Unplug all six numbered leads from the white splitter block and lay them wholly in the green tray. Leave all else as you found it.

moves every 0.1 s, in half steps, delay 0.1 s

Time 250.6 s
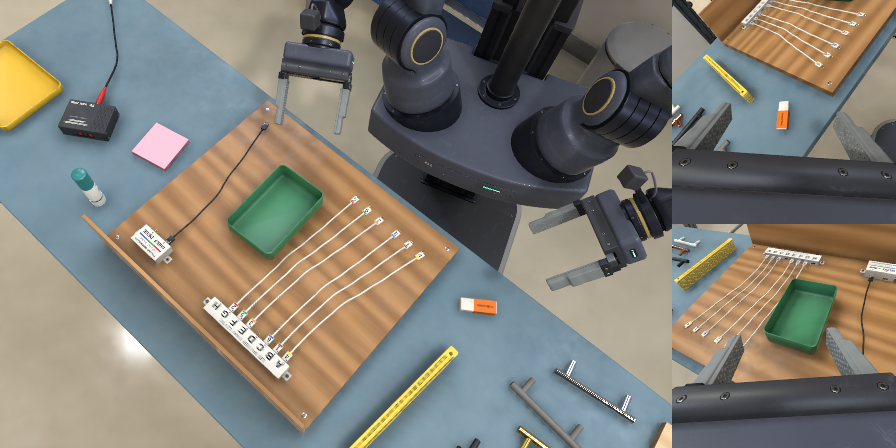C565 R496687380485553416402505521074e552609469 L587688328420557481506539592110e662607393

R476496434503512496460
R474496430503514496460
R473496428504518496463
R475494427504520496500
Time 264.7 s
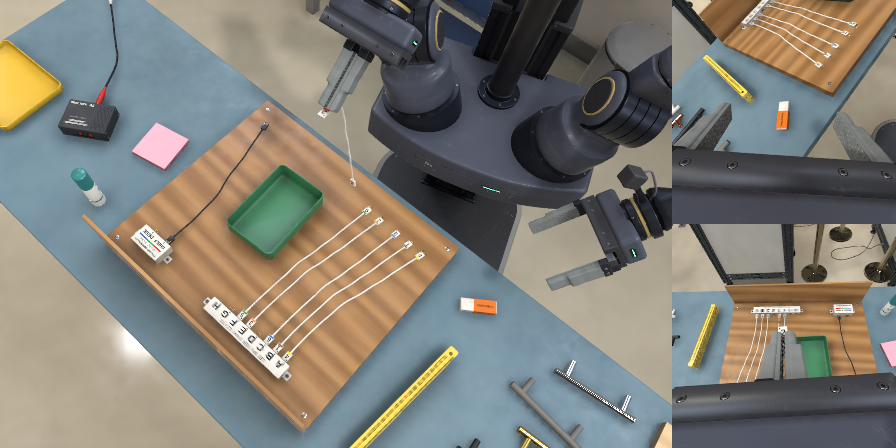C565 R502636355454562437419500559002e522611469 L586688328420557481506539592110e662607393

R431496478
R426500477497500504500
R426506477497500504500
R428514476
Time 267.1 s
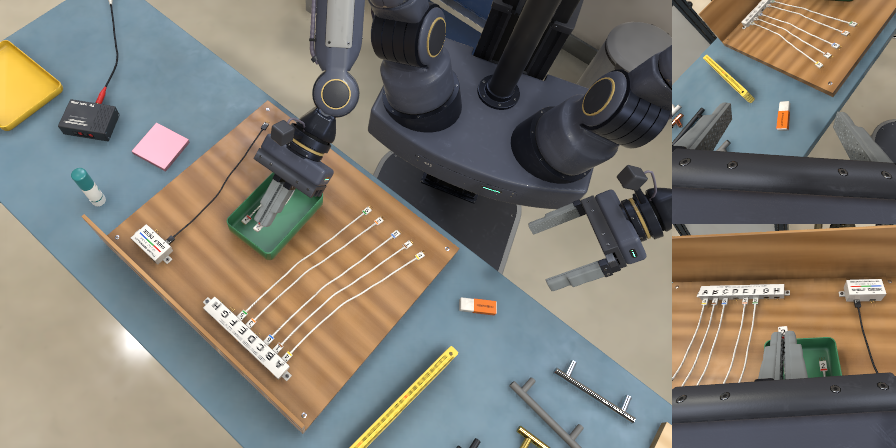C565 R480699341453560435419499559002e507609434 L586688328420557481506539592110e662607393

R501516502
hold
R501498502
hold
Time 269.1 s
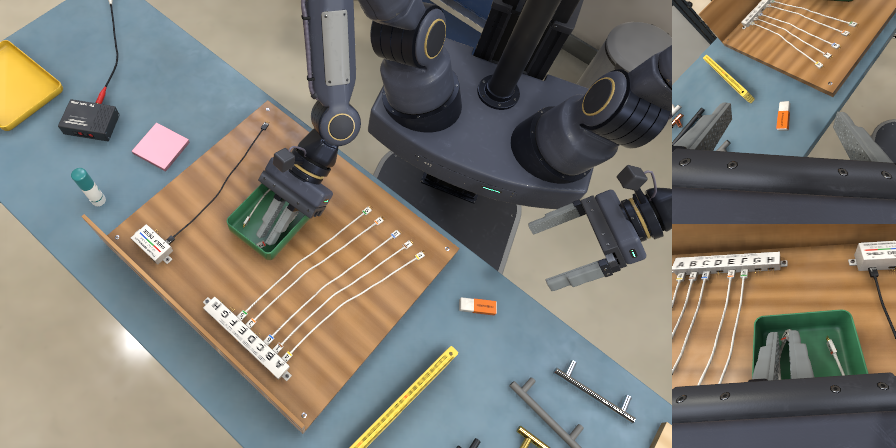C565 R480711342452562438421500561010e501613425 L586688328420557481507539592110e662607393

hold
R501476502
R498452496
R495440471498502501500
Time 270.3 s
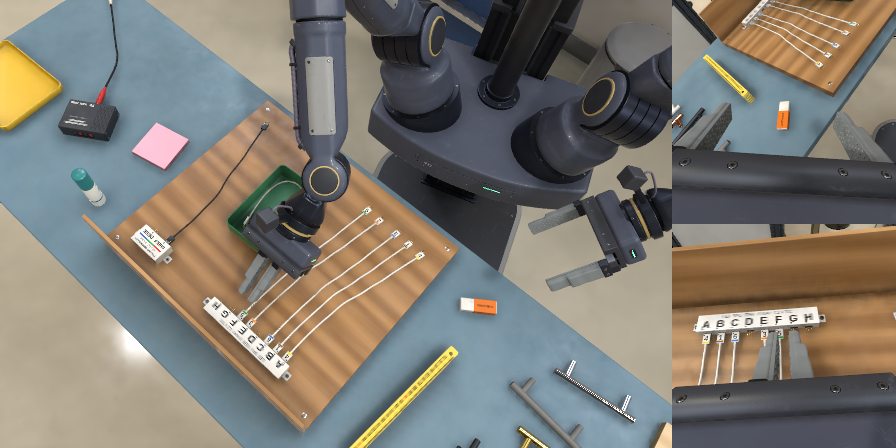C565 R474709313448561440424500566010e498621405 L586688328420557481506539592110e662607394

R497524495
R500512500
hold
hold
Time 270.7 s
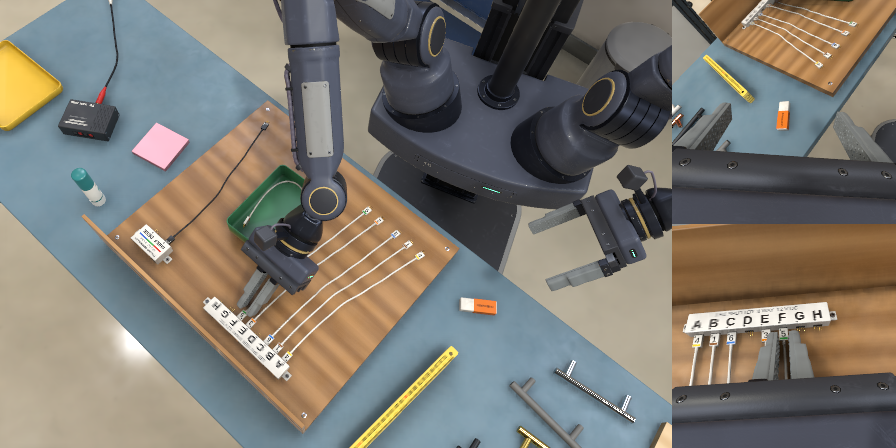C565 R474714311448561440424500566010e496623402 L586688328420557481506539592110e662607394

hold
R498500501
R497502499500500500497
hold
R500498500
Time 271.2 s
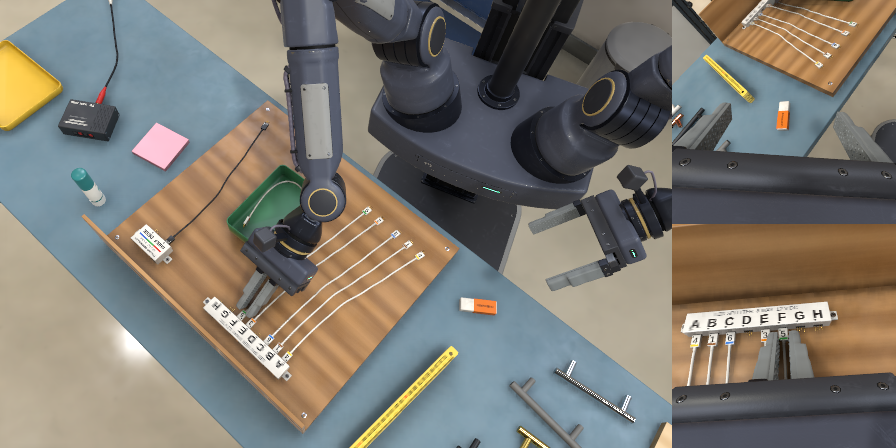C565 R473714311448561440424500565010e496624402 L586688328420557481506539592110e662607393

hold
R500498500500500500497
hold
R501498502
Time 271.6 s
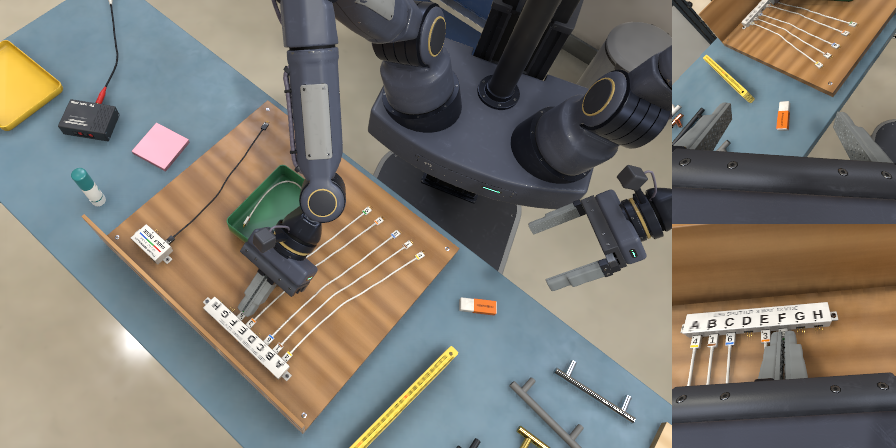C565 R473714311448561440425500566002e496624402 L586688328420557481506539592110e662607393

R504498504
R507498510
R512498516
R516492519
R513468513
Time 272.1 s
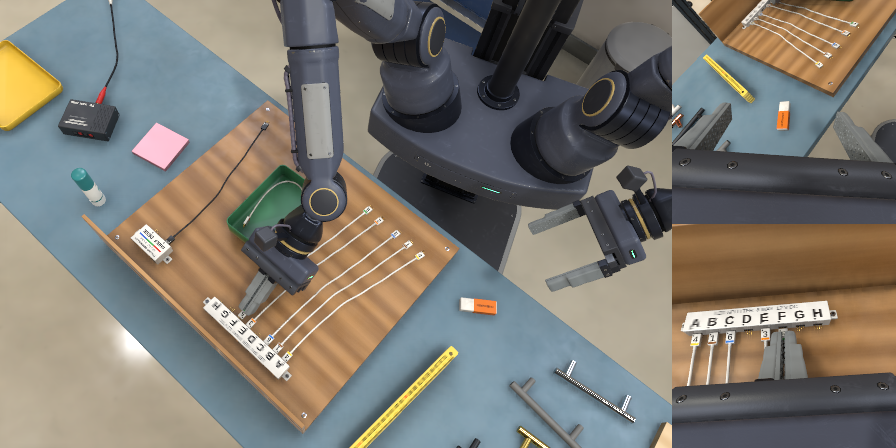C565 R475714313448561440424500566002e497623403 L586688328420557481507539592110e662607394

R506442508
R507418510
R513402513
R521396521500498500500
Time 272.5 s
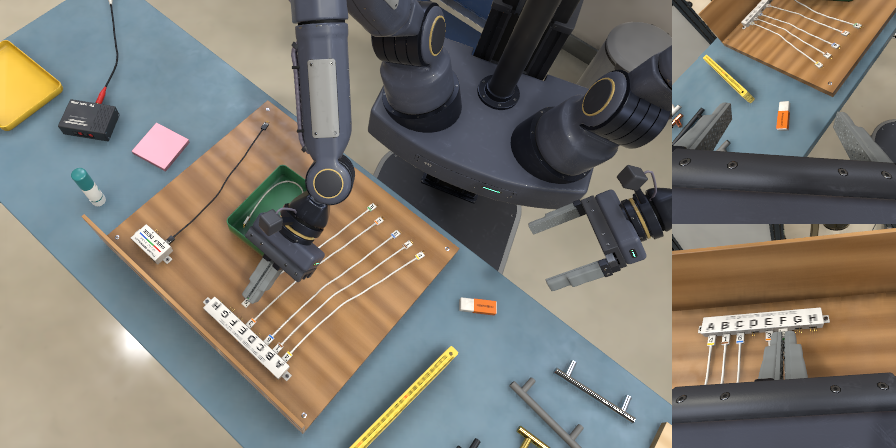C565 R477701315448561440424500566002e502616412 L586688328420557481507539592110e662607393

R527396527
R531404536500498500500
R538406541
R544412548500498500500
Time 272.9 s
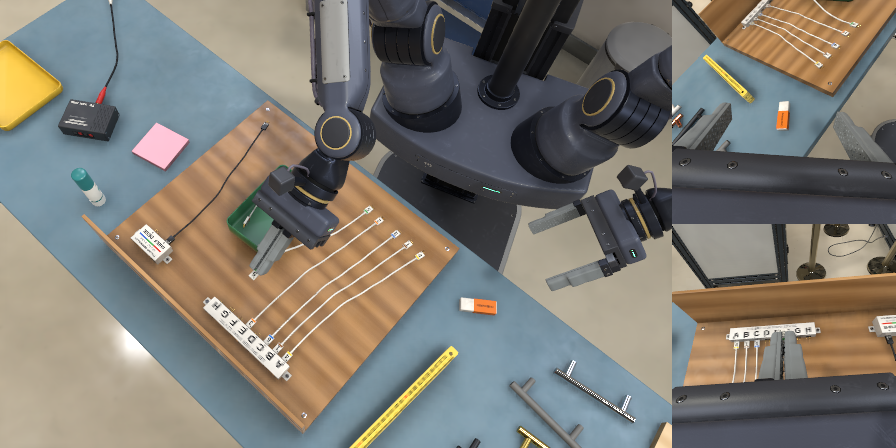C565 R482681321449561439424500564002e508609428 L586688328420557481507539592110e662607393

R550416551
R554424556502498499500
R559432560
R561440564502498499500
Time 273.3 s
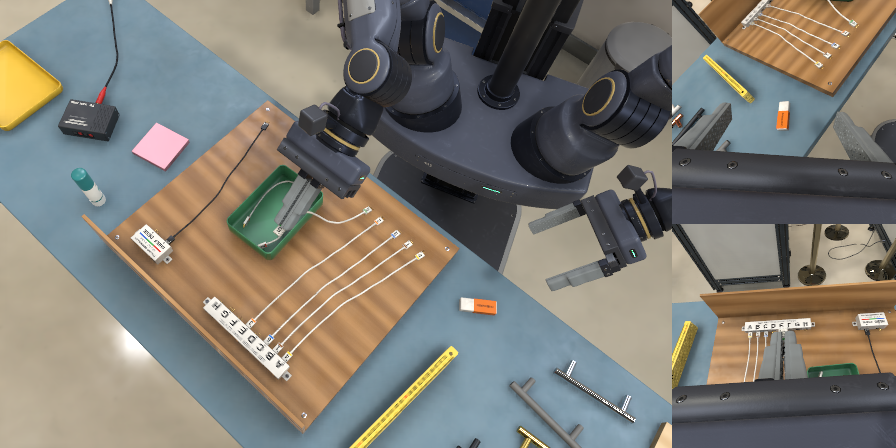C565 R493664331450561439422500563002e514607444 L586688328420557481507539592110e662607393

R565444568
R566454570500498500500
R562462567500498500500
R552474555502498499500
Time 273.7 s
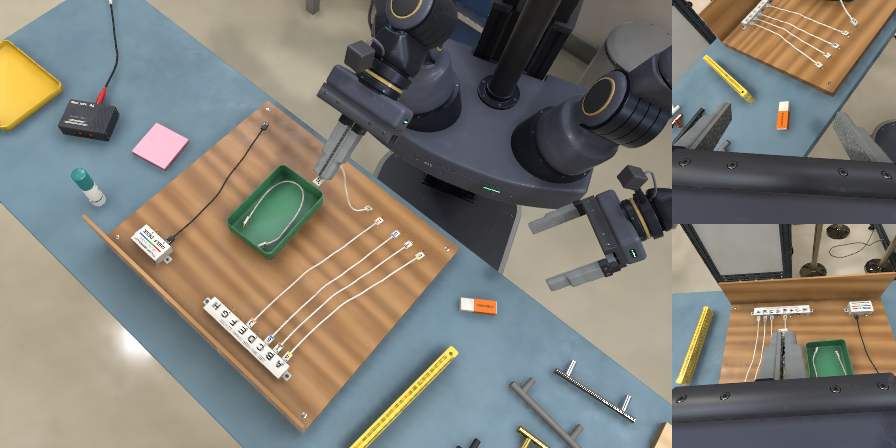C565 R506653345451561438421500562002e518608459 L586688328420557481507539592110e662607393

R535484539
R516494519
R505498506500500500500
hold
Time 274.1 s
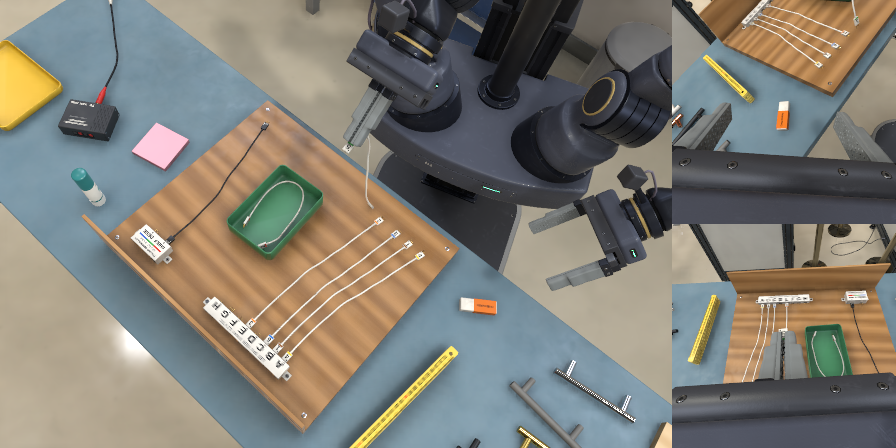C565 R513651352452562438421500561002e518609463 L587688328420557481507539592110e662607393

hold
hold
R491458500
R480422501
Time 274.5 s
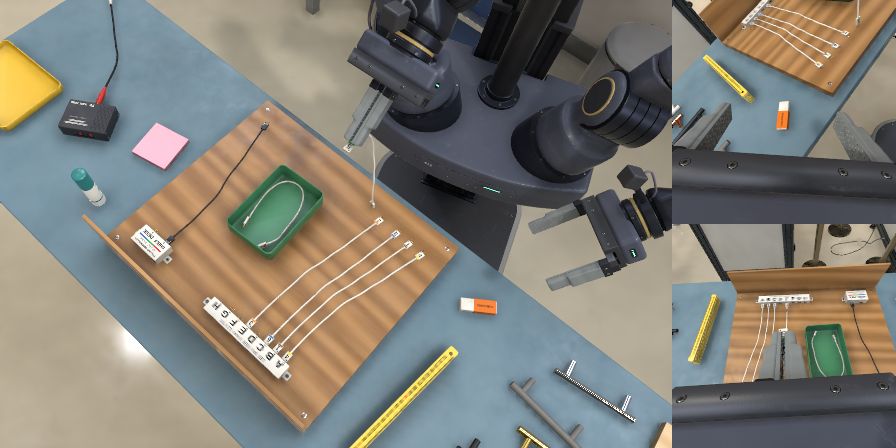C565 R513650352452562438421500561002e518609463 L586688328420557481506539592110e662607393

R466418499
R455442495498500501500
R442468491
R433484486496500502500
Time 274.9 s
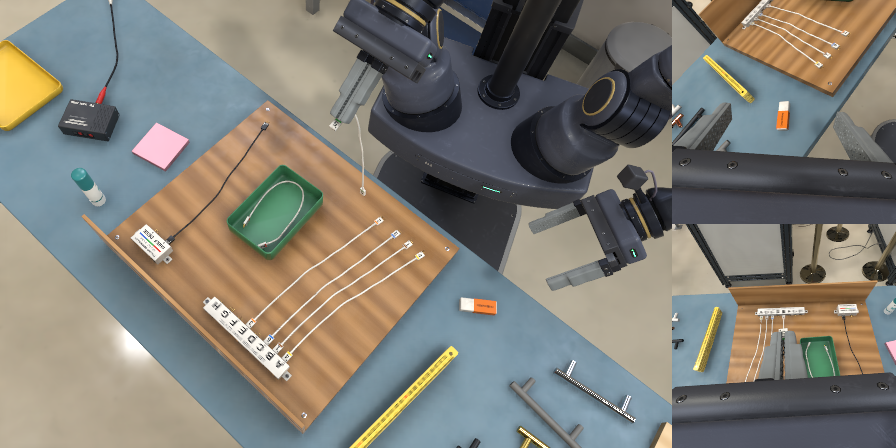C565 R505636351452562438421500561002e519610464 L586688328420557481506539592110e662607393

R425494484
R419500485496500502500
R416506484
R420514484497500504500
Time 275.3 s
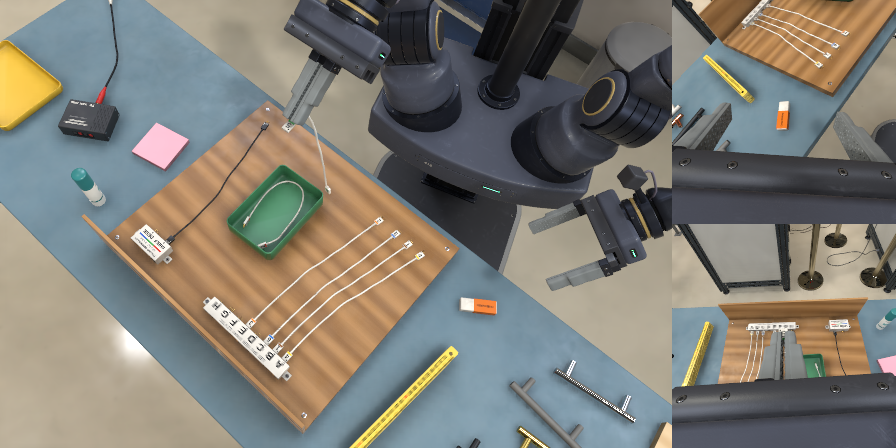C565 R489635348451560437421500561002e519609462 L586688328420557481506539592110e662607393

R428526485
R431536487496500502500
R439534490
R448526495
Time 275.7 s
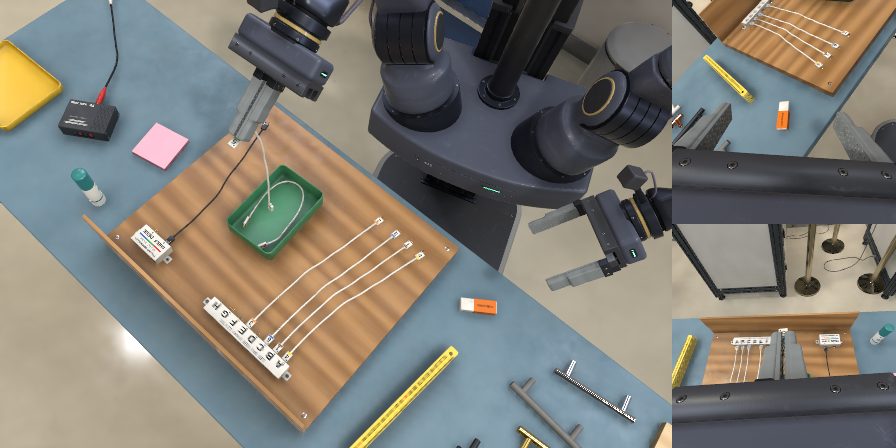C565 R474641344451559436421500561002e518608458 L586688328420557481506539592110e662607393

R458522501498500501500
R469526509
R488552521499500503500
R509576531
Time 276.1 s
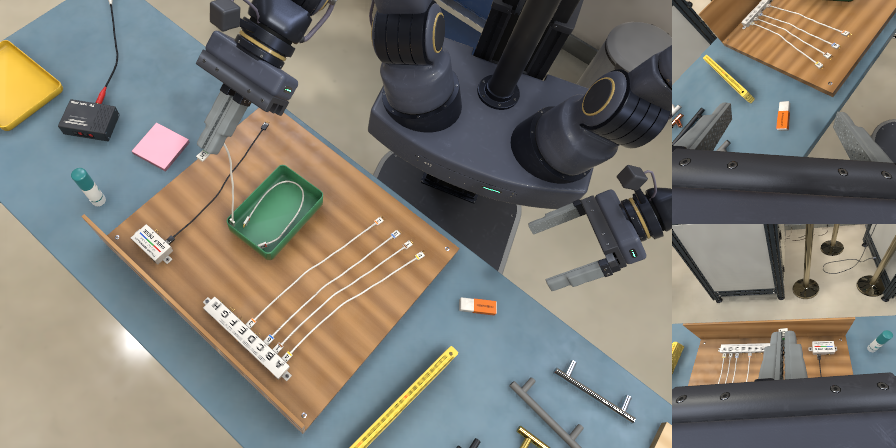C565 R465647344451558435421500561002e519608457 L586688328420557481506539592110e662607393

R522594536498500501500
R528598533
R529604517
R528606497502500499500
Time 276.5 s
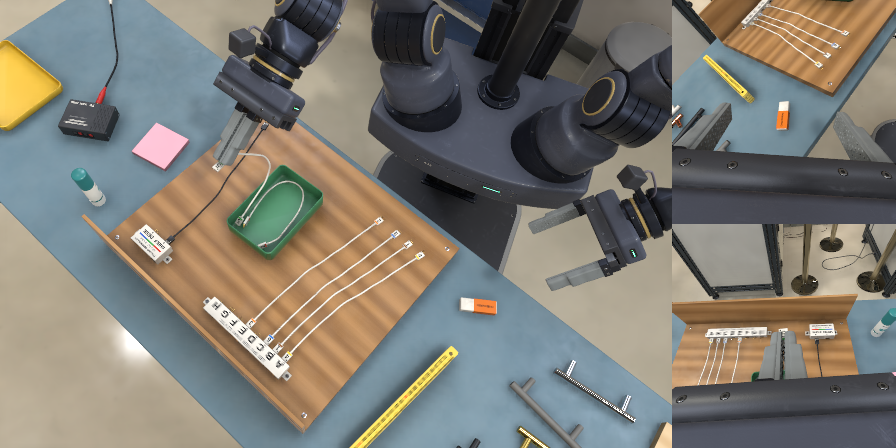C565 R470667351450557435421500561002e521607459 L586688328420557481507539592110e662607393

R530608476504500498500
R534602461504500498500
R531594460
R524588468501500497500
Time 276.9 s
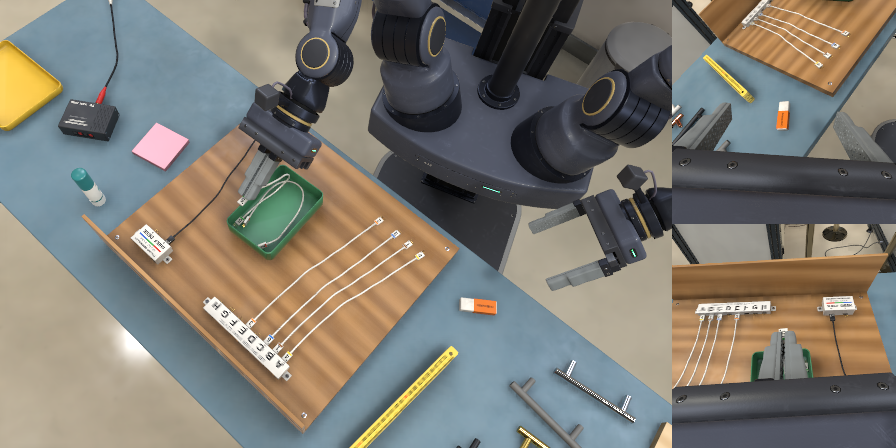C565 R476689345451559436421499561002e512607442 L586688328420557481506539592110e662607393

R514568479
R507546492
R502522499
hold
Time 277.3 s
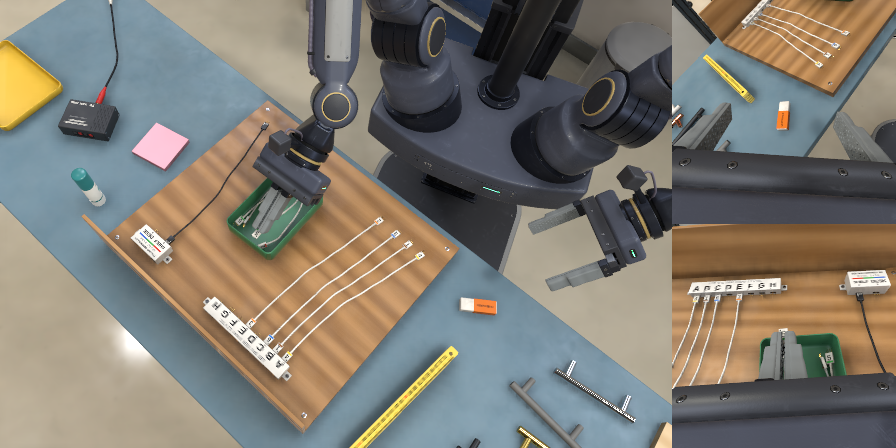C565 R478702341451560436421500561002e506610432 L586688328420557481506539592110e662607393

hold
hold
hold
hold
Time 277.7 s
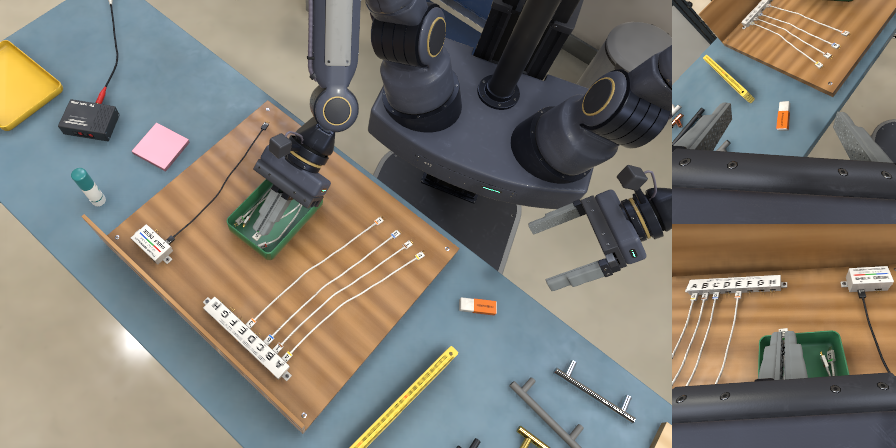C565 R478702341451560436421500561002e506610432 L586688328420557481506539592110e662607393

hold
hold
hold
hold
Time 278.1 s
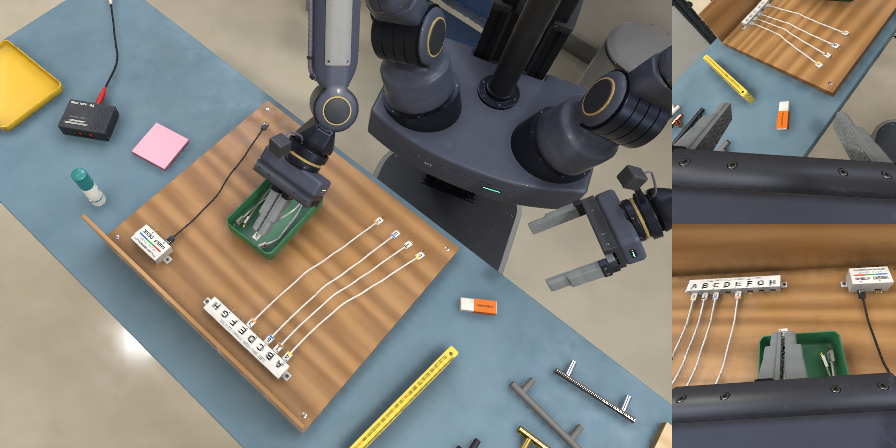C565 R478702341451560436421500561002e506610432 L586688328420557481506539592110e662607393

R501522506502502499500
R501544511
R500546509
R500534504502500499508
